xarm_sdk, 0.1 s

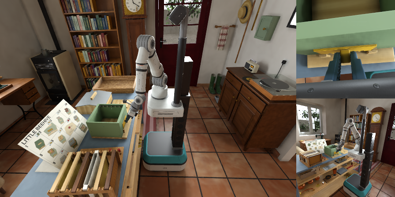R 328 297 914, 52 4 -85, -4 -100 -7, 17. Base. Camera 106 1107 1647, 5 -83 -55, -100 -3 -4
arm.set_servo_cartesian([328.0, 296.7, 913.5, -175.4, -31.3, -4.7])
arm.set_gripper_position(129)
base.move(0.0, 0.0, 0.0)

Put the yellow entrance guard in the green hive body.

arm.set_servo_cartesian([327.5, 294.7, 912.4, -175.8, -31.0, -4.5])
arm.set_gripper_position(0)
